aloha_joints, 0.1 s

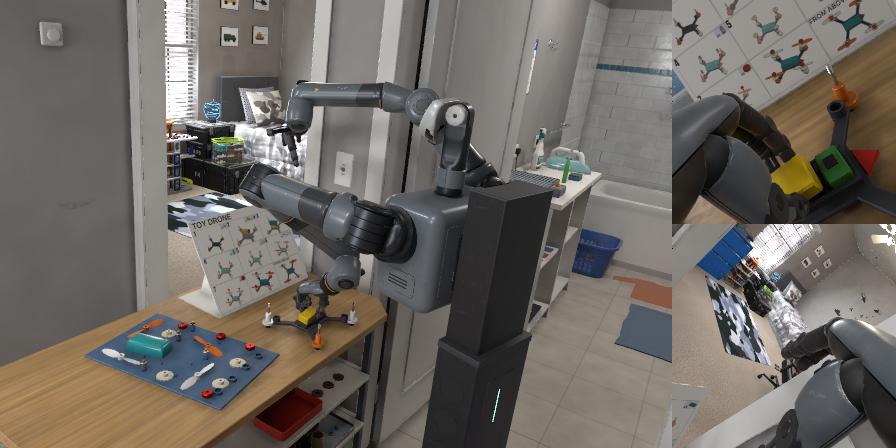R joints 141 21 -133 58 -76 70 -110, 686 -26 470, 24 -36 -90, 86 -36 37, 96, tips 17 -13 122, 29 106 123, 6 107 125, -18 107 121. L joints 93 40 -115 125 -148 80 -38, 422 71 56, 17 -6 -98, -95 -27 -15, 28, tips 18 -23 124, 25 -68 125, 6 -67 124, -14 -43 56. Torso joints 634. Base. Camera -689 1024 828, 70 -64 -32, -65 -75 8
[1.629, 0.690, -2.002, 2.175, -2.578, 1.389, -0.669, 0.29, 0.018, -0.023, 0.124, 0.025, -0.068, 0.125, 0.006, -0.067, 0.124, -0.014, -0.043, 0.056, 2.470, 0.374, -2.329, 1.016, -1.318, 1.229, -1.921, 1.00, 0.017, -0.013, 0.122, 0.029, 0.106, 0.123, 0.006, 0.107, 0.125, -0.018, 0.107, 0.121, 0.634, 0.000, 0.000, 0.000]

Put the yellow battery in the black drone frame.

[1.637, 0.702, -1.999, 2.163, -2.530, 1.356, -0.709, 0.14, 0.021, -0.050, 0.116, 0.024, -0.052, 0.120, 0.006, -0.055, 0.119, -0.013, -0.043, 0.056, 2.469, 0.373, -2.329, 1.015, -1.318, 1.229, -1.921, 1.00, 0.017, -0.013, 0.122, 0.029, 0.106, 0.124, 0.006, 0.107, 0.125, -0.018, 0.107, 0.121, 0.634, 0.000, 0.000, 0.000]
